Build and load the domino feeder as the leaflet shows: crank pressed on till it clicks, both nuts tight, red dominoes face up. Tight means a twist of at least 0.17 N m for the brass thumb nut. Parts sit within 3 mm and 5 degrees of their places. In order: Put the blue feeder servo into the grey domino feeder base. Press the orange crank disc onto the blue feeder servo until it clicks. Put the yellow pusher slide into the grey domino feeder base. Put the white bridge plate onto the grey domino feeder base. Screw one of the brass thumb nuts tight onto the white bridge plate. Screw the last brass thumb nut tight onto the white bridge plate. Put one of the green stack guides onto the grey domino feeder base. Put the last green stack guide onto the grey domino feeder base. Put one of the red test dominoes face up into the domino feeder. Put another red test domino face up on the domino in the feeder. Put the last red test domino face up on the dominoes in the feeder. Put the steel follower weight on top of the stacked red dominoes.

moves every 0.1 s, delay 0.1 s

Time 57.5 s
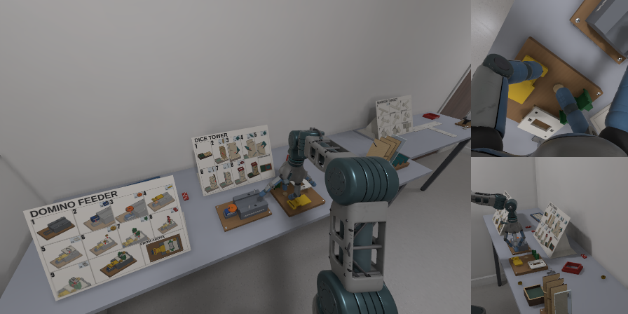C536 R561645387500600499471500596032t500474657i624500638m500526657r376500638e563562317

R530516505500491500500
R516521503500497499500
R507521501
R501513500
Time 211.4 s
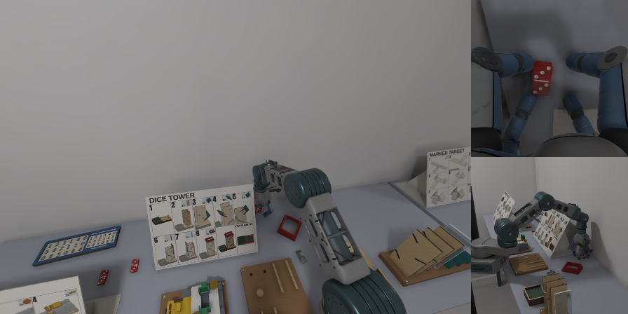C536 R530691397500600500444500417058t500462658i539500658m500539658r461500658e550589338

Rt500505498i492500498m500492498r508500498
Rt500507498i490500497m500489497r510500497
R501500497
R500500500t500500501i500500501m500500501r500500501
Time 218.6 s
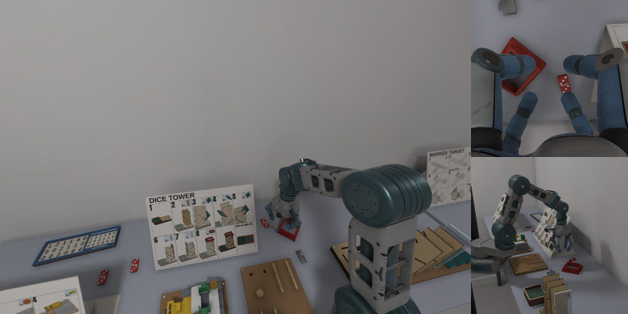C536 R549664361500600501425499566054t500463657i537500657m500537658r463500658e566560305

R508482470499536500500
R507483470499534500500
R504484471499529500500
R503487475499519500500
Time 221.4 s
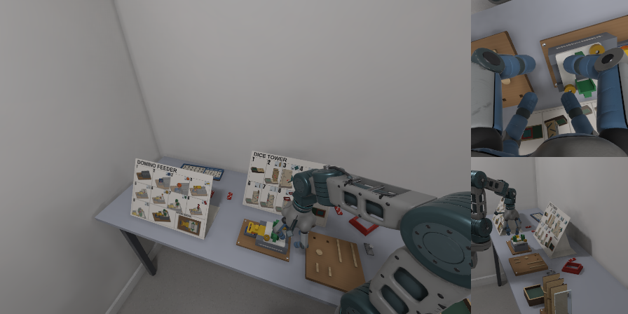C536 R553653342500600500481500598054t500463657i537500657m500537658r463500658e574554279

R499500501 B557504570
B557504570
B553503564
B546503555
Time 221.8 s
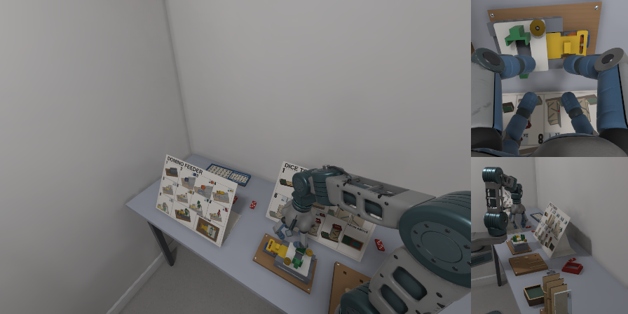C536 R553653342500600500481500598054t500463657i537500657m500537658r463500658e574554279

B537502545
B526501530
B513501513
R502499498
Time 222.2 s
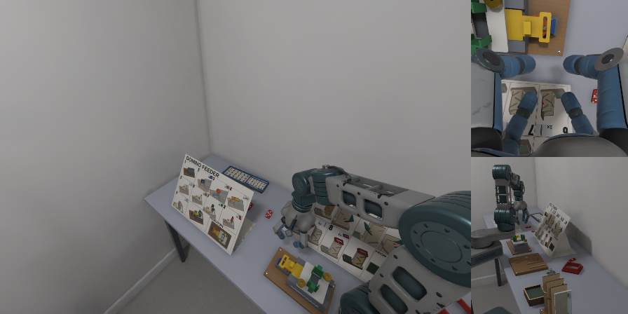C536 R553654342500600500481500598054t500463657i537500657m500537658r463500658e574554281

hold
hold
hold
hold
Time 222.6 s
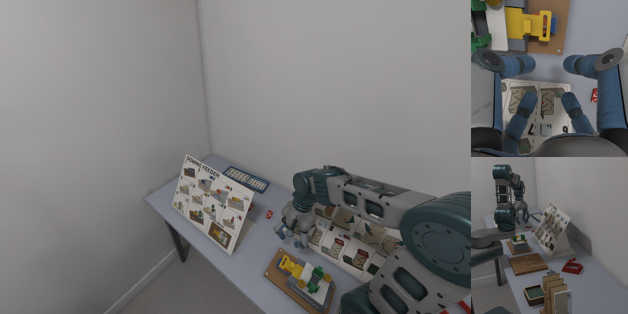C536 R553653342500600500481500598054t500463657i537500657m500537658r463500658e574554282

R497500510
R493501523
R488502538
R485503549
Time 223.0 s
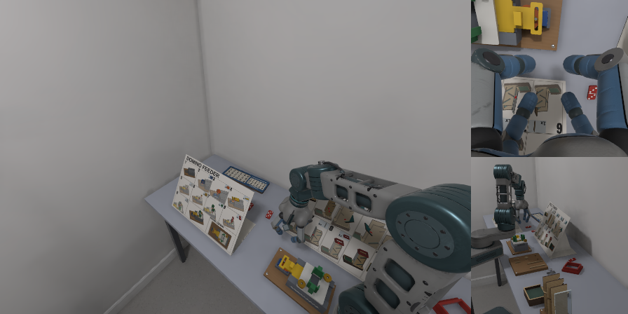C536 R551654349500600500481500598054t500463657i537500657m500537658r463500658e572554286

R485505556501501500500
R485508559
R487513558
R491519555
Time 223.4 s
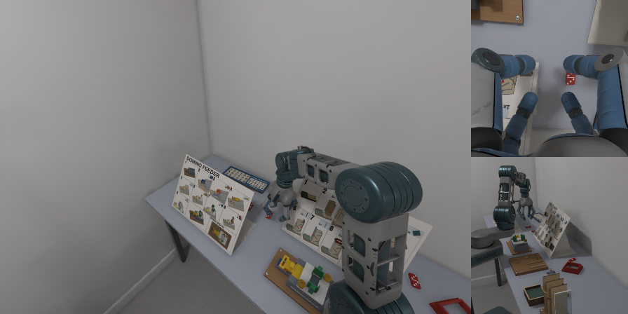C536 R545656372500600499482501598054t500463657i537500657m500537658r463500658e564560307

R496529547501501500500
R500538536
R503545522
R504547511
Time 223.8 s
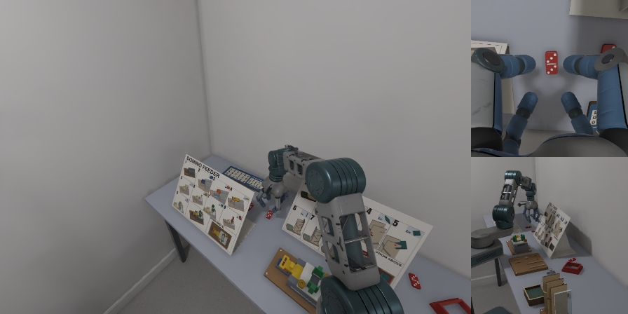C536 R543670390500600499483501598054t500463657i537500657m500537658r463500658e558571326

R504539504
R502528501
R501514500
R501505499
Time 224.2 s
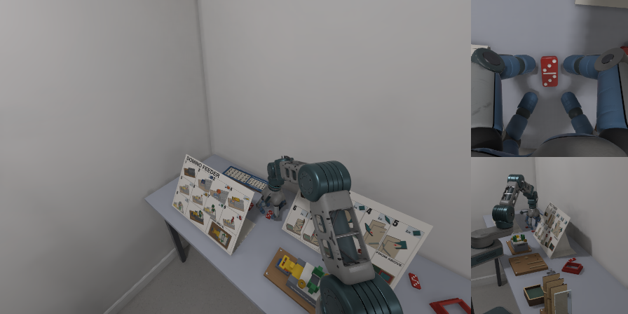C536 R545685392500600499483501598054t500463657i537500657m500537658r463500658e557579334

hold
hold
R500504501500498500500
R500508501500497500500
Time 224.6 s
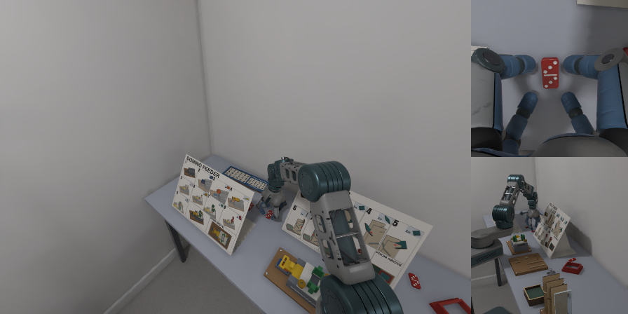C536 R545686392500600500482500598054t500463657i537500657m500537658r463500658e557579334

R500510501
R500510500500499500500
R500509500
R500506500
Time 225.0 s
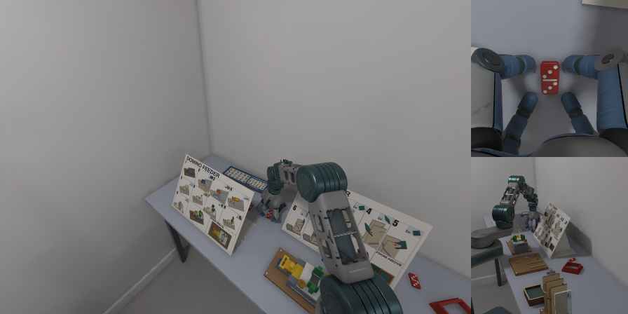C536 R545690393500600500480500598054t500463657i537500657m500537658r463500658e556581336

hold
hold
Rt500505500i496500500m500494500r505500500
hold
Rt500505500i496500500r505500500
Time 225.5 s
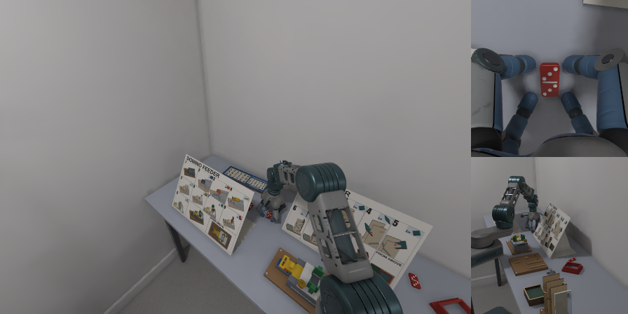C536 R545691393500600500480500598052t500464657i536500657m500536658r464500658e556582336

R500501500t500505500i496500500m500495500r505500500
Ri496500500r505500500
Rt500501500i499500500m500498500r501500500
Rt500503499i495500499m500494498r506500498
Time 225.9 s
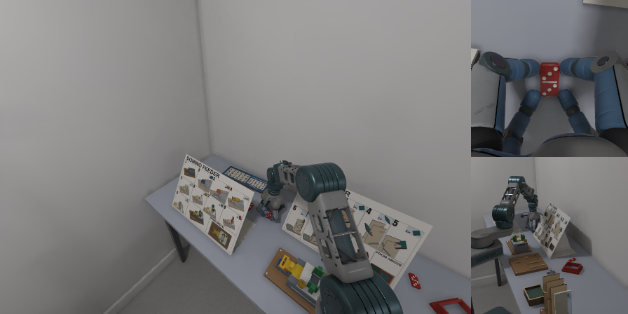C536 R545691393500600500480500598039t500471657i531500657m500530658r470500658e556582336

Rt500506498i491500497m500490496r509500496
R499501498
R496500492i494500498m500493498r507500498
R492500485500499500500t500503499
R489500480
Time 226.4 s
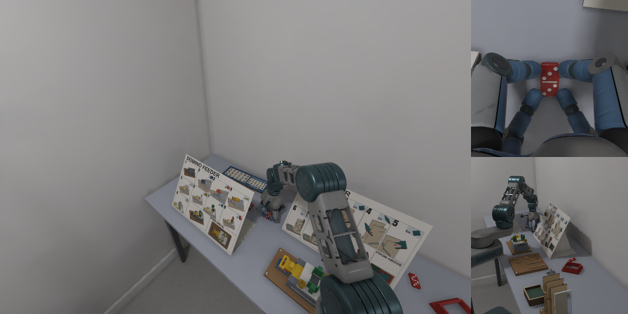C536 R544691391500600500480500598034t500473657i528500657m500527657r473500656e556581336

R489500477500499500500i496500499r505500499
R490501475500499500500t500502499i497500499m500495498r504500499
R490501475500498500500i498500499m500496498r503500499e498492487
R492501474499498500500t500501500m500497499e499493488
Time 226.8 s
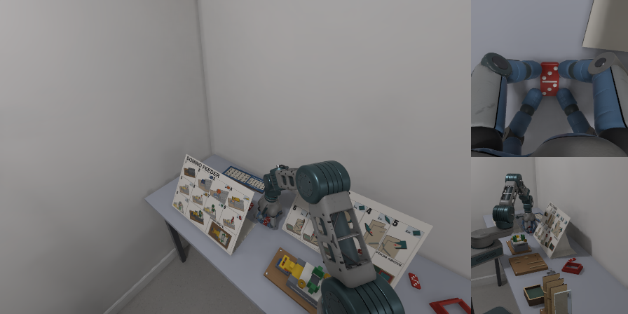C536 R539691382500600501478499598034t500473657i528500657m500527657r473500657e554577331

R495501474499498500500i499500500r502500499e500492487
R497501474i498500500m500496499r503500499
R499501474499498500500t500502499
R500501475t500501499
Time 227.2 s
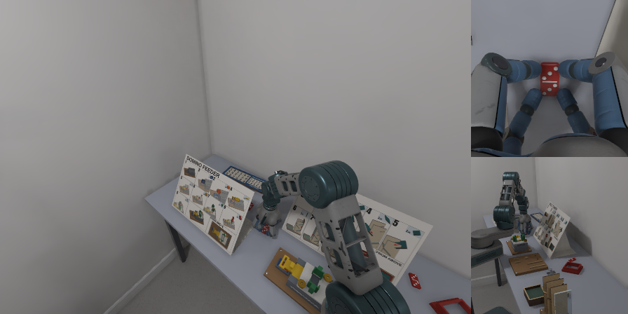C536 R537691371500600501476499597035t500473657i528500657m500527657r473500657e554572325

R500501480i499500499m500497499r502500499
R501501488500500500500
Rt500502500i498500499m500496499r503500499
Rt500503499i495500498m500494497r506500498
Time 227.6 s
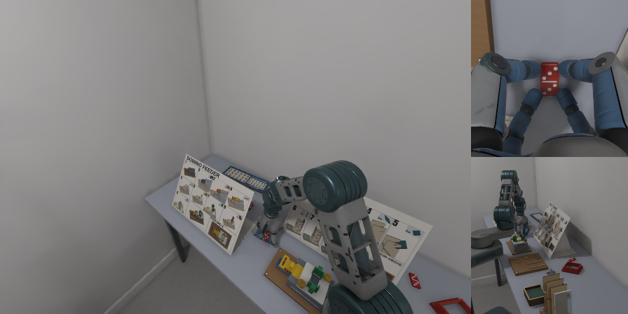C536 R537691363500600501474500597035t500473657i528500657m500527657r472500657e554569320

Rm500493497
Ri496500499m500495498r504500498
Rt500501500i499500500m500499500r501500500
Rt500498500i502500500m500502500r498500500
Rt500496500i504500500m500504500r496500500
Rt500494500i506500500m500505500r494500500
Rt500492501i508500501m500508501r492500501
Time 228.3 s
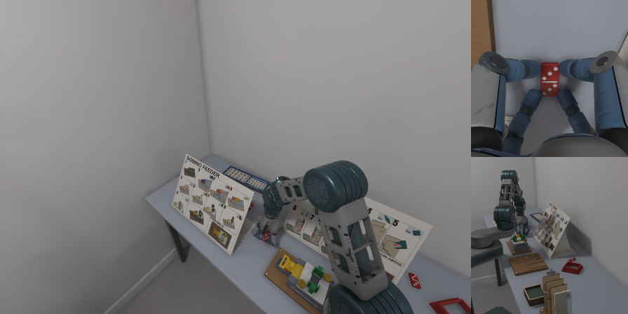C536 R537691362500600500474500597039t500471657i530500656m500529657r471500657e554569320

Ri505500501m500507501
Ri502500501m500507501r497500501
R500500500t500498500m500505500r499500500
R500498500t500498500m500504500r499500500
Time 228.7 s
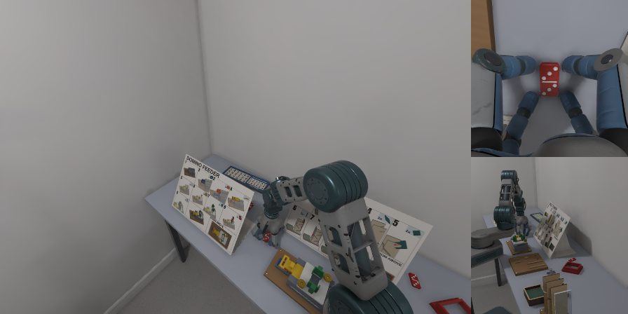C536 R537691363500600500474500597052t500464657i536500657m500536657r465500657e554570320

R500495500t500499500m500501500
R500491500t500501500m500498500
R500488501t500501500
R501483508
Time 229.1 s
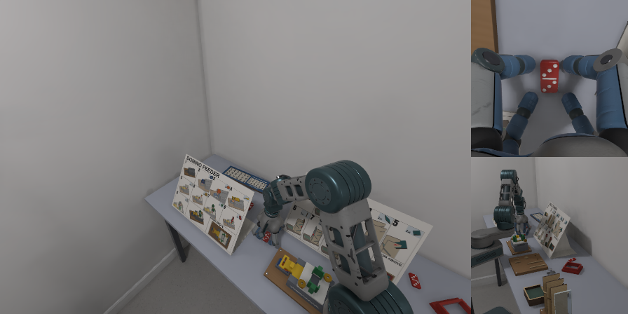C536 R537688363500600500474500597054t500464657i536500658m500537657r464500657e555568319

R503478516
R504472529500497500500
R504468539500492500500
R503474542500481500500
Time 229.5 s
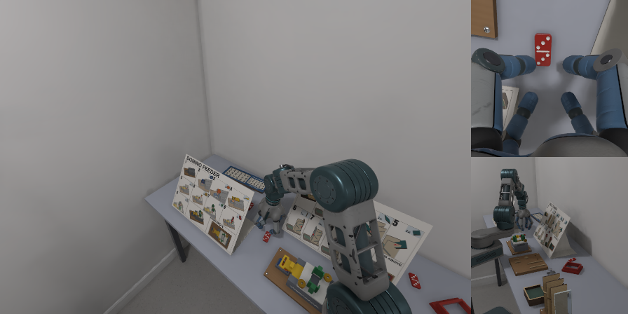C536 R538677372500600500471500596053t500464657i536500658m500536657r464500657e557567318

R501483540500469500500
R499491537500462499500
R497497535500460499500
R493501533500460500500
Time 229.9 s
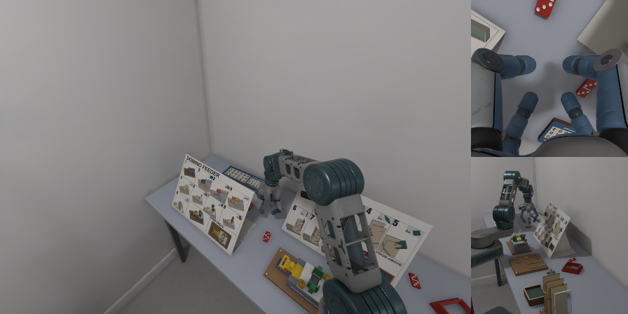C536 R538671388500600500431500572053t500464657i536500658m500536657r464500657e556571325

R489504531501460500500
R483508527501460500500
R477513522501461500500
R471519516501466500500
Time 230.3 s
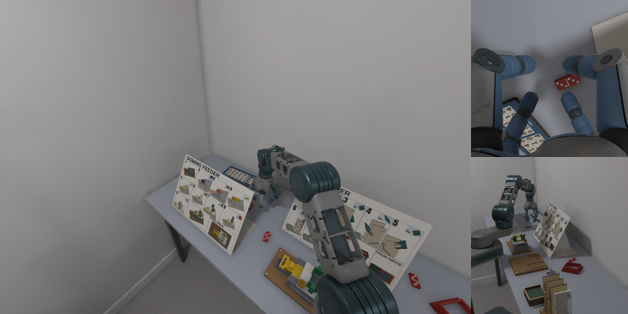C536 R533673401500600499402500521053t500464657i536500658m500536657r464500657e551581335

R468524511501473500500
R473525506501484500500
R483522503
R493513501
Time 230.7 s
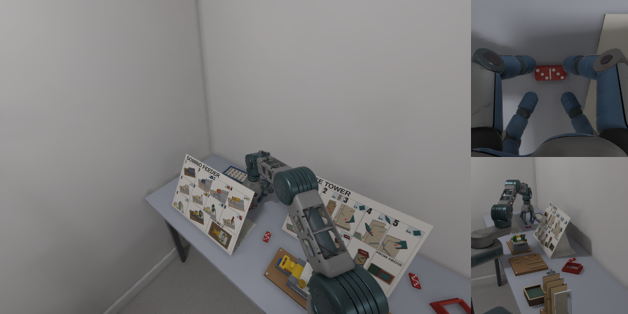C536 R521683405500600499401500487053t500464657i536500658m500536657r464500657e543590341

hold
hold
hold
R500504501500499500500t500499500i501500500
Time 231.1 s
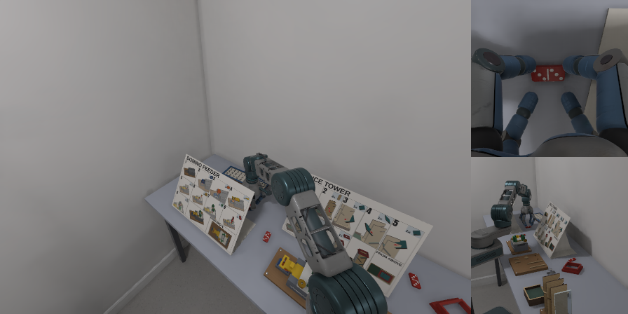C536 R520685405500600500401500488053t500464657i536500658m500536657r464500657e541592342

R500509502500498500500
R500511502500498500500
R500511501
R500508500
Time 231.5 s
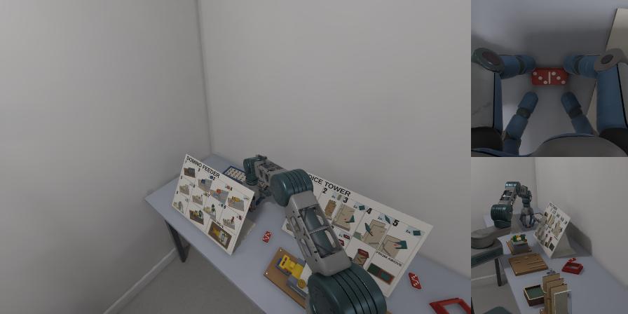C536 R520689406500600500401500485054t500463657i536500658m500536657r464500657e541594343

R500506499
hold
R500501500
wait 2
Rt500504500i495500500m500495500r505500500
hold
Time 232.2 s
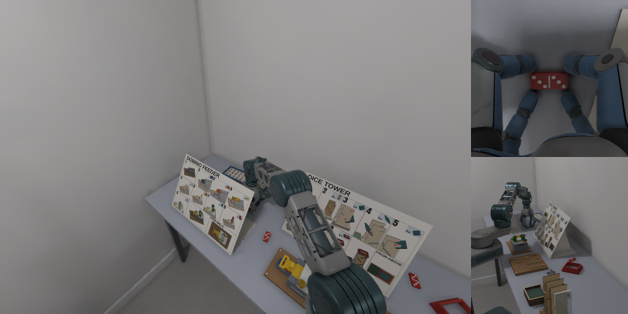C536 R520691406500600500401500485054t500463657i537500657m500536657r464500657e541595344

Rt500504500i495500500m500495500r505500500
Rt500504500i495500500m500495500r505500500
Rt500504500i495500500
Rt500501500i498500500m500498500r502500500
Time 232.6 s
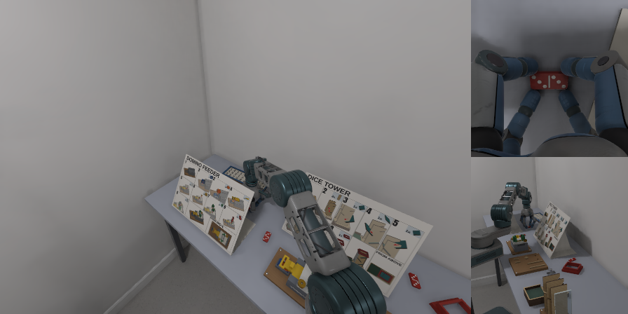C536 R520691406500600500401500485043t500468657i532500657m500531657r469500657e541595344

Rt500503499i494500498m500494498r506500498
Rt500505498i491500496m500491496r509500496
R503500499
R508500497i493500498m500494498r505500498
R514500494500498500500
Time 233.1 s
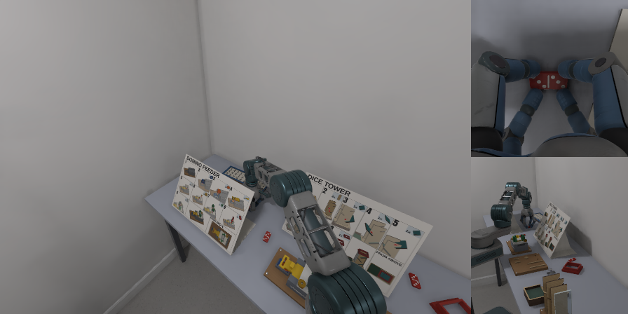C536 R520691406500600500401500485035t500472656i527500656m500526656r475500656e541595344

R518501491500494500500r503500500
R520502488500491500500t500502499i495500498m500495498r504500499e517493492
R521502485499489500500m500495499
R520502484499487500500t500502500m500496499
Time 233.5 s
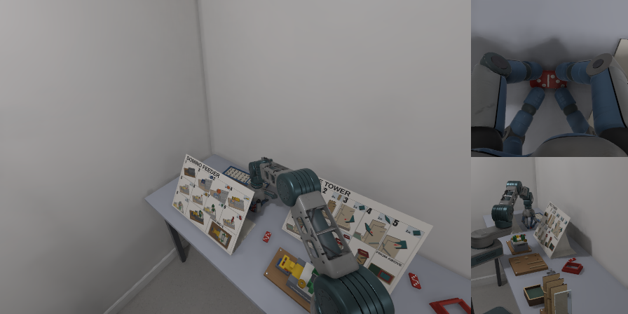C536 R527690402500600501402500478029t500475655i524500656m500523655r478500655e547592341

R517502484500487500500
R515502483500489500500t500501500i497500499
R512502485499491499500i498500500r502500500
R508502490499493499500t500499500i499500500m500499500r501500500
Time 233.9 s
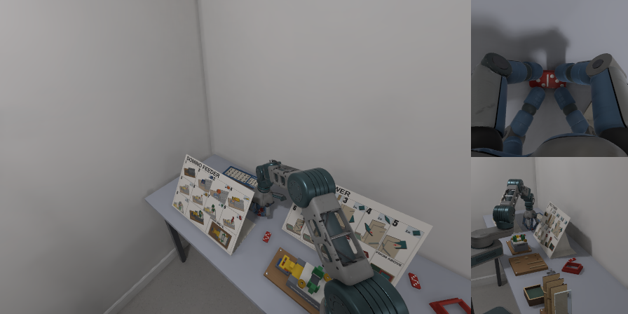C536 R534690396500600501408500461028t500475656i523500655m500522655r478500655e552587337

R503502495i500500501r499500500
Rt500499501i501500501m500501501
Rt500499501r498500501
hold
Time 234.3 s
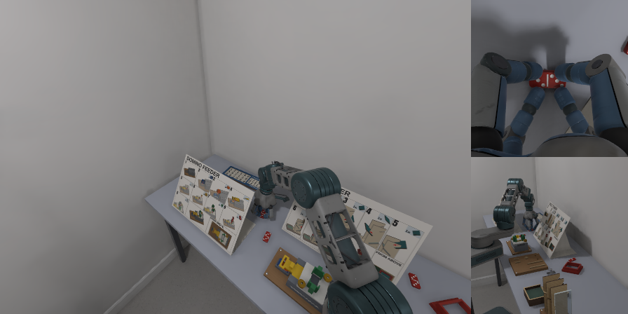C536 R536690393500600500410500456029t500474656i523500655m500523655r477500656e554586335

R500500500500500500500 B500500500
hold
Rt500501500
hold
R500500500
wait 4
Rt500498501i503500501m500503501r497500501
Rt500493501i508500501m500508501r492500501
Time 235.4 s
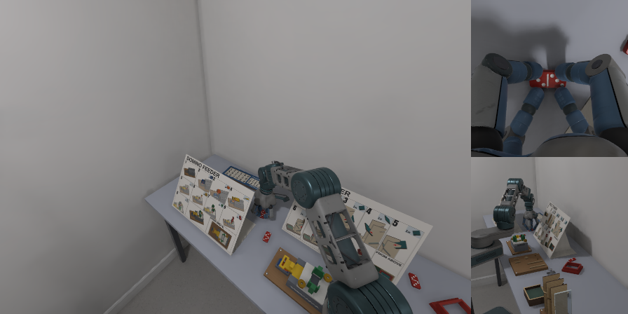C536 R536690393500600500410500456029t500475656i523500656m500523656r476500656e554586335

Rt500491501i511500501m500511501r490500501
Ri509500501m500509501r492500501
hold
hold
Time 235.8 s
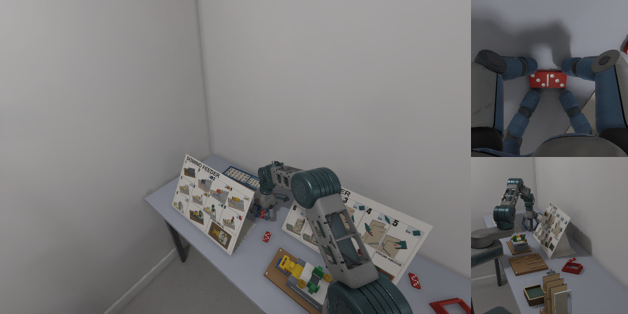C536 R536690393500600500410500456048t500466657i533500657m500533657r467500657e554586335

R501499500
R501497500
R501493499
R500491500500502500500
R500491501500508500500
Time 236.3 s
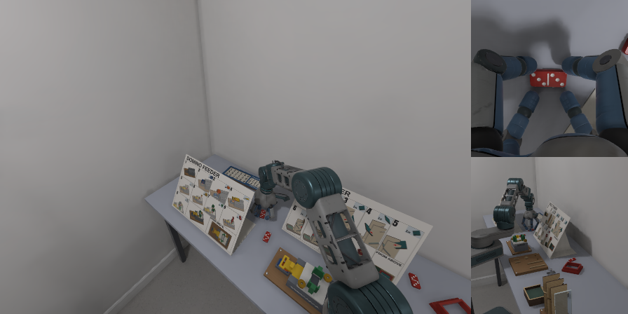C536 R536689393500600500410500456049t500466658i534500657m500534657r466500658e554585334

R500491502500515500500
R500492502500526500500
R499492502500534500500
R499492502500538500500
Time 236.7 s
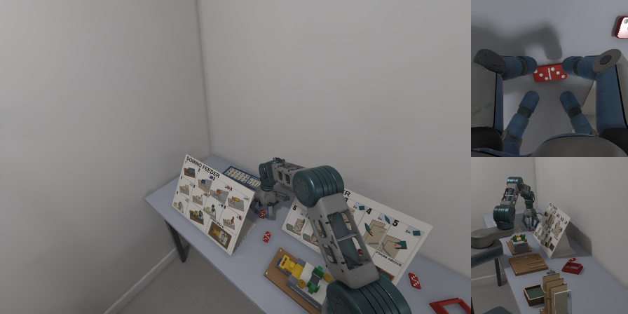C536 R536685394500600500403500478049t500466658i534500657m500534657r466500658e554583334

R500493502500536501500
R500495502500528501500
R500496502499518500500
R499497502499509500500
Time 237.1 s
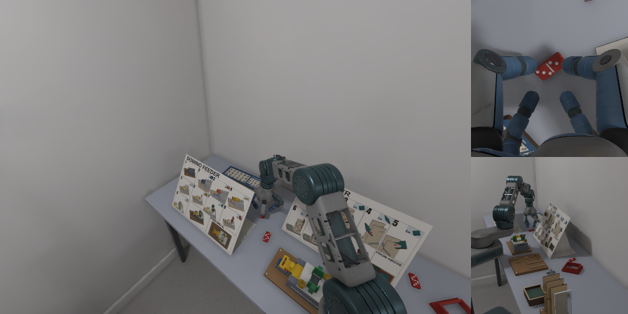C536 R536682395500600500404500528049t500466658i534500657m500534657r466500658e553581334

hold
R500500500
hold
Rt500499500i501500501m500501500r498500500
Rt500490503i513500503m500511503r483500504
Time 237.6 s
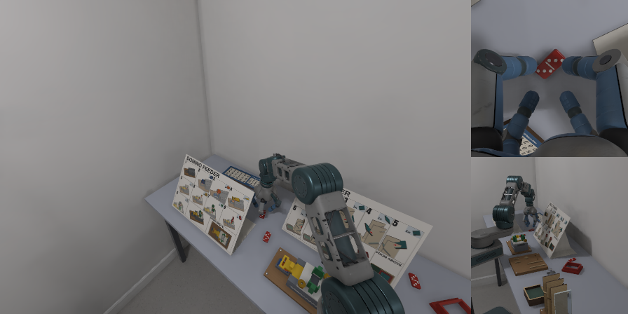C536 R536681395500600500406500535049t500466658i534500657m500534657r466500658e553581334

Rt500474505i543500504m500530506r457500504
Rt500454502i574500490m500545503r427500490
Rt500454497i568500483m500544498r434500483
Ri545500481m500534494r456500482
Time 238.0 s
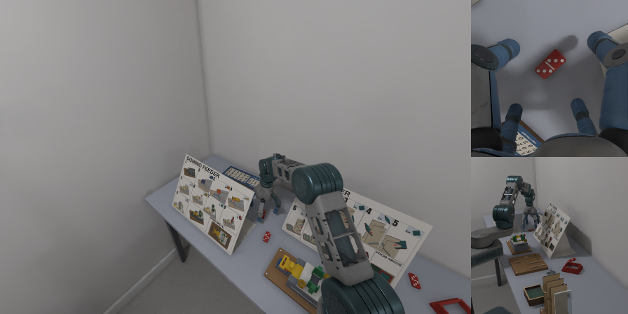C536 R536681395500600500406500535119t500429662i587500659m500568663r413500659e553581334

Rt500485496m500519495
Ri511500492r487500490
Ri508500494
Rt500507500i507500495m500493500r494500494
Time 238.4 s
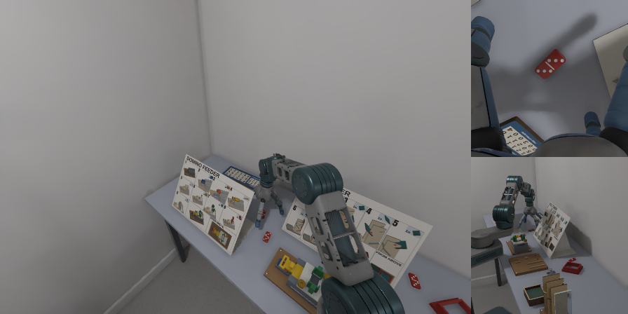C536 R536681395500600500406500535160t500407657i619500642m500593658r380500642e553581334

R501501498t500512500m500488500
R501503497501499500500t500512500m500488500
R501505497t500511500m500489500
R500505497t500511500m500489500
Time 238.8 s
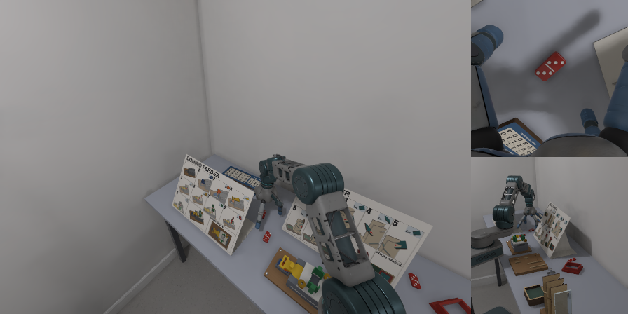C536 R536682394500600500406500534143t500419658i624500638m500581658r376500638e553581334

R501507498t500511500m500489500
R501508499t500511500m500489500
R501510500t500511500m500489500
R500511500t500511500m500489500
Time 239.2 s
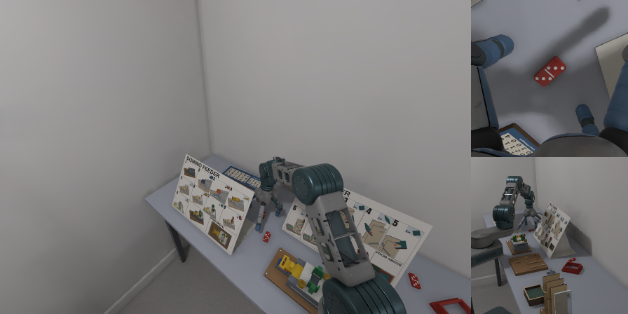C536 R536685394500600500406500534116t500433658i624500638m500568658r376500638e553582334

R500513500t500511500m500489500
R500514500t500511500m500489500
R500514500t500512500m500489500
R500513500t500512492m500488499
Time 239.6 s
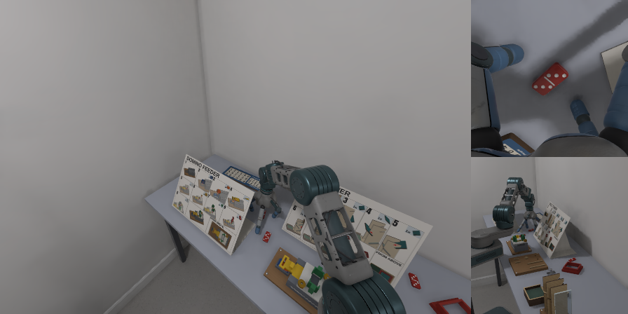C536 R536691394500600500406500534090t500447658i624500638m500556658r376500638e553585336

R500516500t500512487m500488493
R501519499t500511482m500488490
R504519498t500512477m500485475
R505518497t500511483m500482476
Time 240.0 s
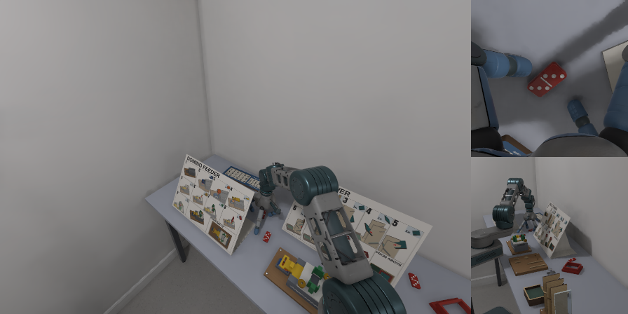C535 R535694395497600502406496534068t500462642i624500638m500549649r376500638e553586338

R505516498t500508490m500482482
R501509499t500502497m500495492
R500507498t500502499m500497497
Rt500502498m500496497r502500502
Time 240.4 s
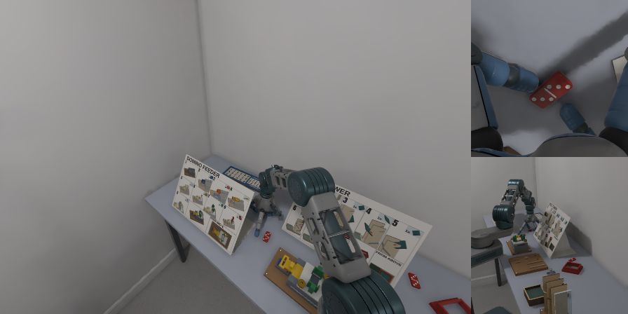C535 R536697395499600501406499535041t500471628i626500636m500531628r374500636e552588339

Rt500505496i494500505m500491494r505500505
Rt500507495i493500507m500489492r507500507
R500507499t500504497i494500506m500494497
Rt500502499m500500502
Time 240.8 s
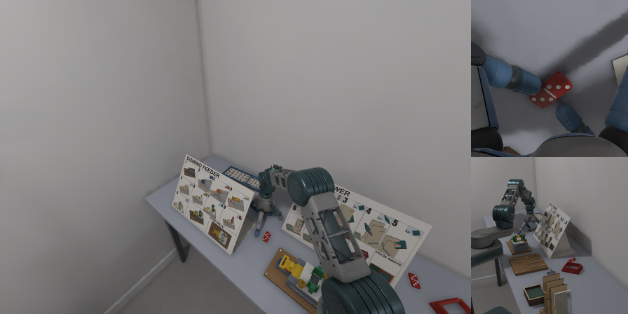C535 R536697395499600501406499534027t500476626i627500635m500522622r375500637e552589339

R500508498t500501500i493500507m500501504r507500507
Rt500502500
R500507498m500499501
R500502498t500502500
R500497498m500498500
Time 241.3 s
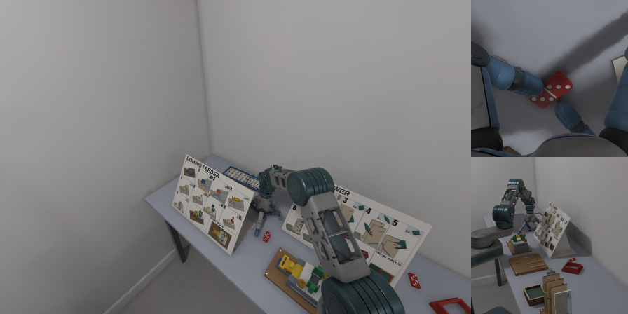C535 R536697395499600501406499534025t500478626i627500636m500522625r375500637e552589339

R500493499t500502500i493500507r507500507
R500489499i493500506m500498500r508500506
R500486500i492500506r508500506
R500485500t500501500i493500505m500498500r507500505
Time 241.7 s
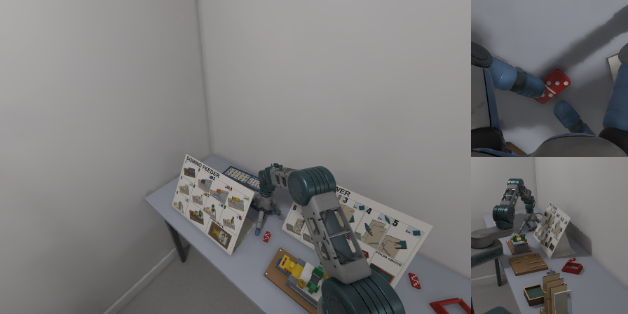C536 R536694394500600500406500534021t500480626i619500642m500520625r382500643e552586337

R500491500t500504502i507500494m500497503r491500493
R500497500
Rt500504501m500497502
Rt500505500m500495501
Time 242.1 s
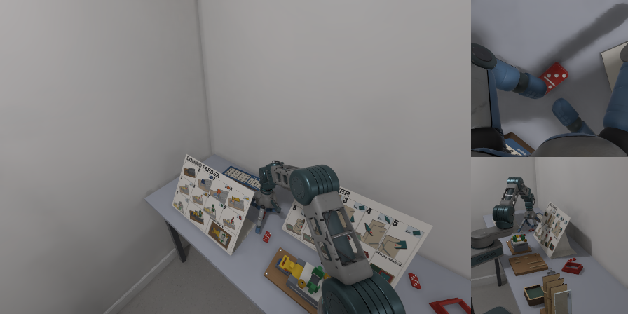C536 R536690394500600501406500534015t500483628i621500641m500517627r380500642e553584336

Rt500505500m500495500
Rt500505500m500495500
Rt500505500m500495500
Rt500492500m500507500
